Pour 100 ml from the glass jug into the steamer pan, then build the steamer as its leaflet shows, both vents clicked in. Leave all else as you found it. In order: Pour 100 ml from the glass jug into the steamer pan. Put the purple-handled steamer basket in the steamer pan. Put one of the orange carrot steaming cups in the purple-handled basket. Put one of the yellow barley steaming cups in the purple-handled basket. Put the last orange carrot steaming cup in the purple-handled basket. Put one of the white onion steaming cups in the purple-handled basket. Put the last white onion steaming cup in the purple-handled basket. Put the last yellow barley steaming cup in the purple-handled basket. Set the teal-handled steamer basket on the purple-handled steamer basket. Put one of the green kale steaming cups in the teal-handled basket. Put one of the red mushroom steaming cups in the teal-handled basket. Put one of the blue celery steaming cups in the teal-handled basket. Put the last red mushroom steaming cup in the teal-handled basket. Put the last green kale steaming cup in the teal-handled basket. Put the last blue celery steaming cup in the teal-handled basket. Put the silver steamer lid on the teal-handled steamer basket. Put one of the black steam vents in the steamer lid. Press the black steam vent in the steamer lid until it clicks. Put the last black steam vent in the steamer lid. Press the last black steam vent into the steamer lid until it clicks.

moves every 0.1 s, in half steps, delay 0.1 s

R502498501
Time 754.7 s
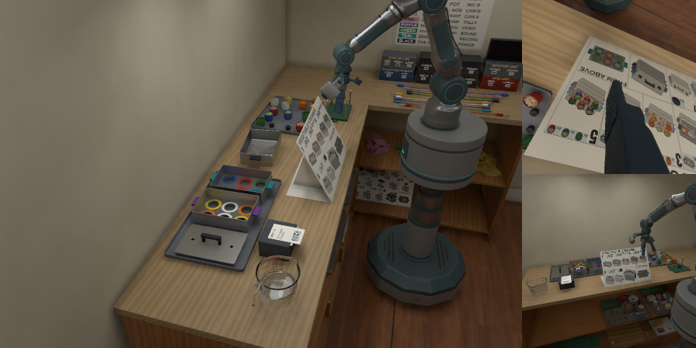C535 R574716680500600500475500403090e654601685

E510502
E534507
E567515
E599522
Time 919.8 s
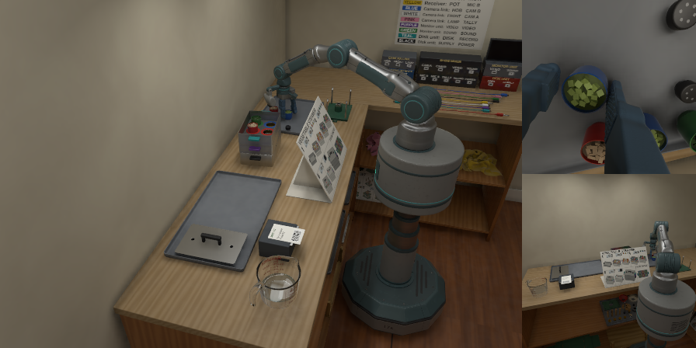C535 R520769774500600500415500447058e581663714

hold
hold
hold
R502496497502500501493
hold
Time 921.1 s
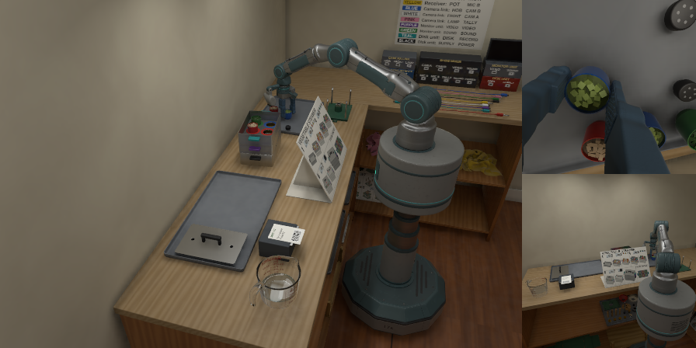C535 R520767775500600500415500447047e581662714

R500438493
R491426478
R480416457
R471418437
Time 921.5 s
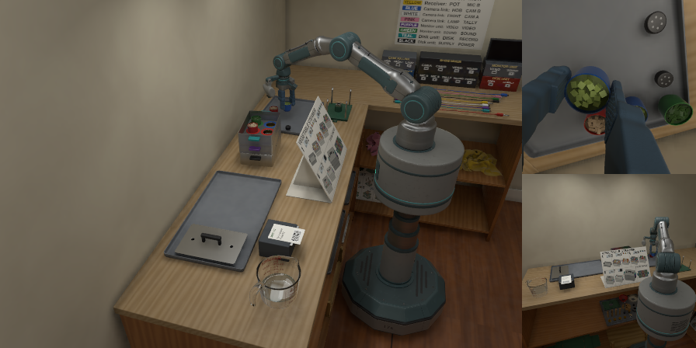C535 R519753772500600500415500447047e583654711

R467424428
R464428426
R462432424
R461440419
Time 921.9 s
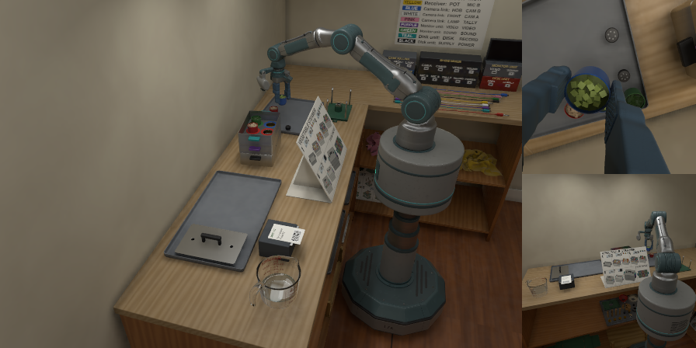C535 R511737757500600500415500447047e582643701

R460448413
R458458410
R454470408500502500500
R454482405
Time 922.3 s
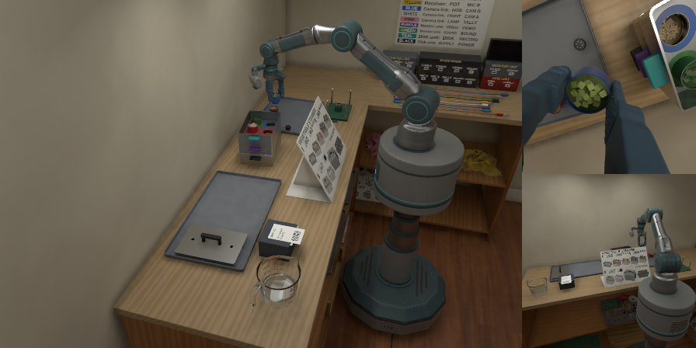C535 R501728739500600500415500448047e580637691

R454492403
R454496404
R454496404
R454496404
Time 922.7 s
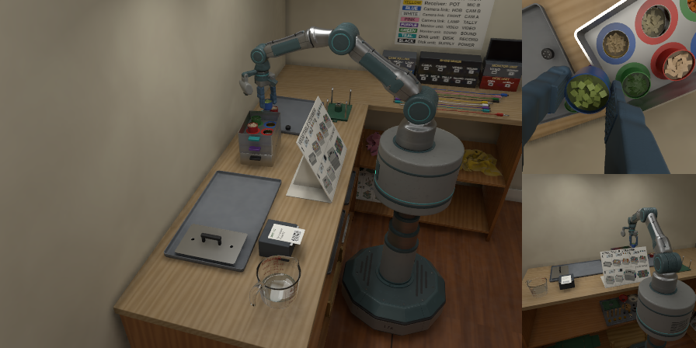C535 R491726718501600500414501448047e575636681

R454498403
R454498404
R454498403
R455496405
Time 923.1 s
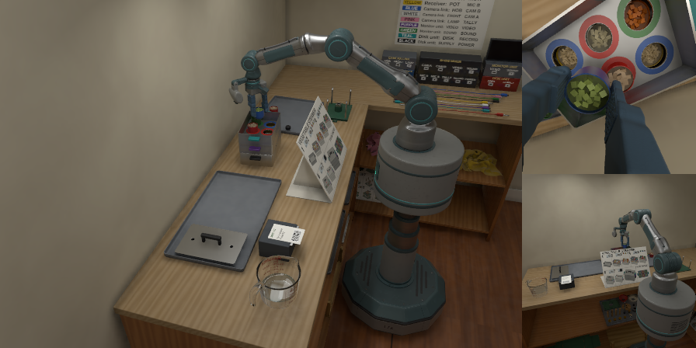C535 R480726698501600500414501448047e569638672

R456498407
R464496421
R473498441
R487496468
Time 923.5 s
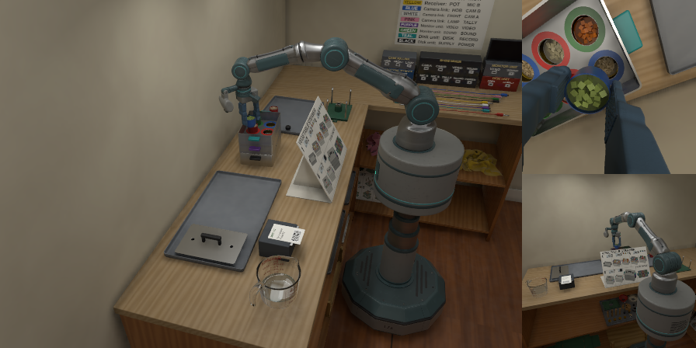C535 R471726679501600500414501448047e563644663

hold
R503496502
hold
R503500502
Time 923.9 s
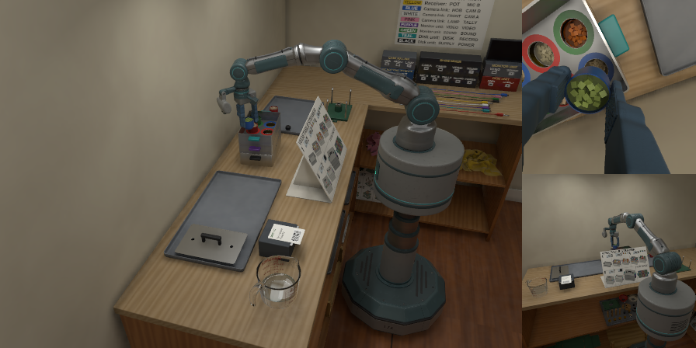C535 R469726677500600500414500448047e562646661

R503508502
R504520505
R504544505
R503564502501500503500
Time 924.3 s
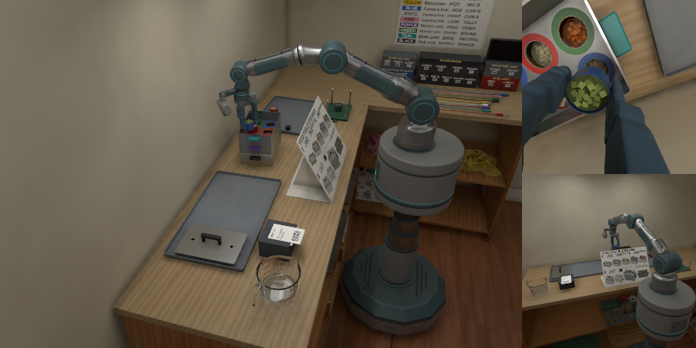C535 R469730678500600500414500448047e562647661

R504560500
R504538500
R503522499
R503516499
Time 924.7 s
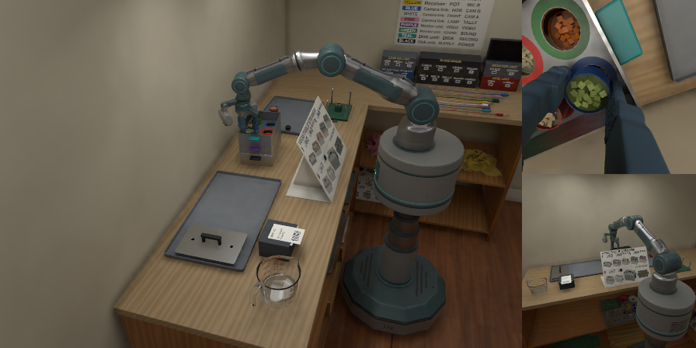C535 R470741678499600500414500448047e560649662

hold
R504500500
hold
hold
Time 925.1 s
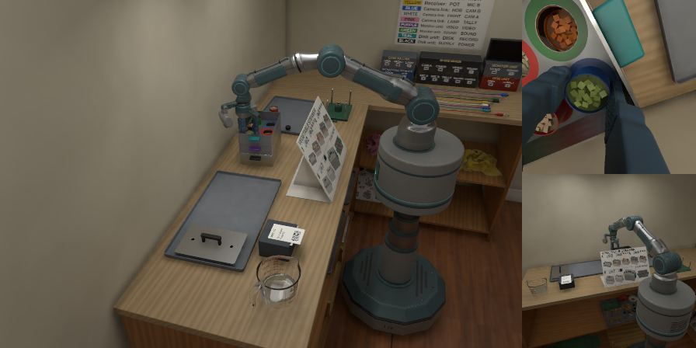C535 R470743678499600500414499448047e560650662

R503500502500500500510
R503500502500500500508
hold
hold
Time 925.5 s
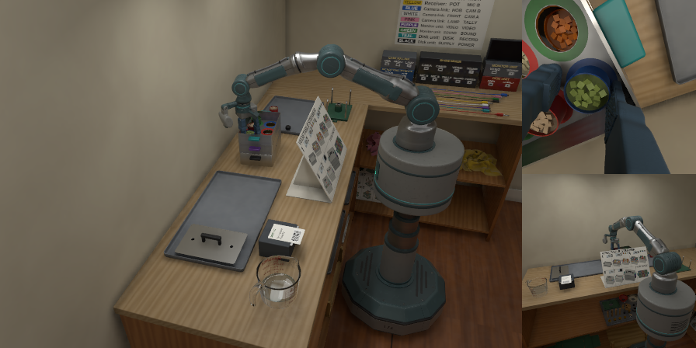C535 R470743678499600500414499448056e560650662

R503496499
R503492499
R501484498
R501452498
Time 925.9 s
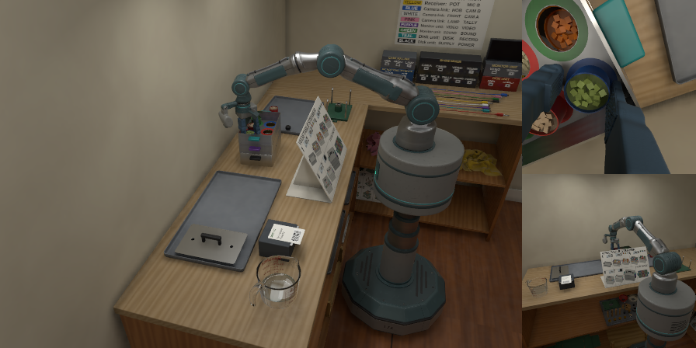C535 R470743678499600500414500448055e560650662

R502424504500498500500
R512424522500488500500
R520446543500476500503
R524470557498468499500
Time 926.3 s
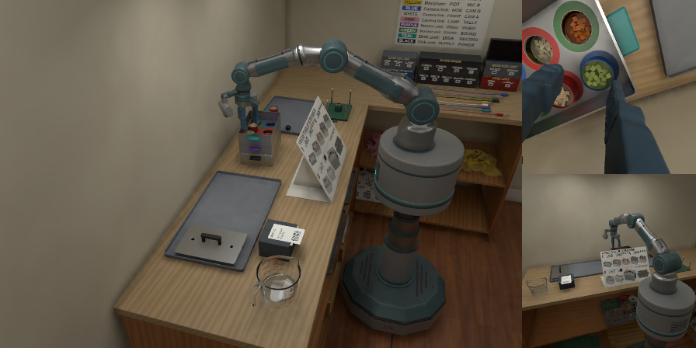C535 R471730680499600500418500443055e562646662

R528484563498466499500
R528492563500464500500
R526490562500464500500
R526494562501464499500
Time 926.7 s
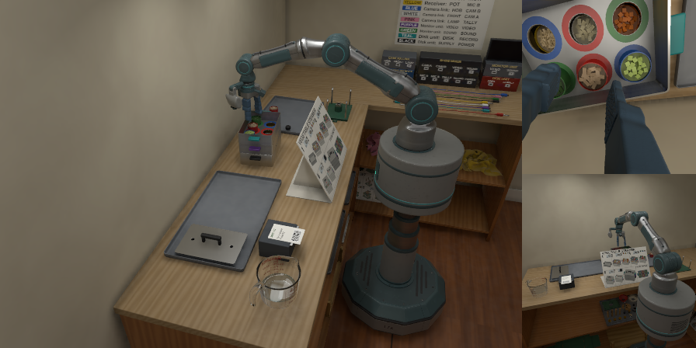C535 R476727694499600500436499424058e566642668

R526496563502464499500
R527496561500464500500
R526496557500468500500
R517498534500480500500
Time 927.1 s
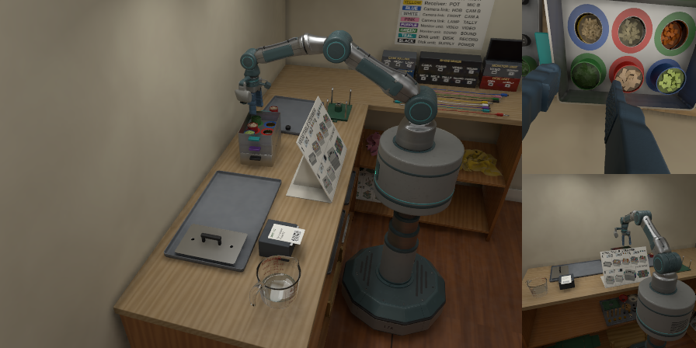C535 R481726707500600500458499409058e568641675

hold
hold
R503496497502500499500
hold
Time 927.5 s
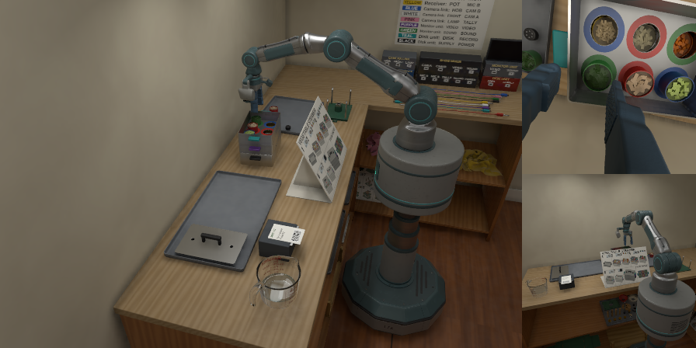C535 R482726710500600500464500407058e569641677

B500499500
B500492500
B500479500
R504498505 B499464500
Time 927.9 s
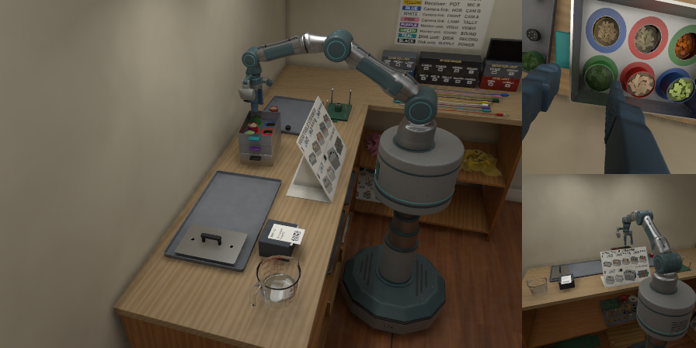C535 R483726711500600501464501407058e570641678

B499452500
B499445500
B499442500
B499443500
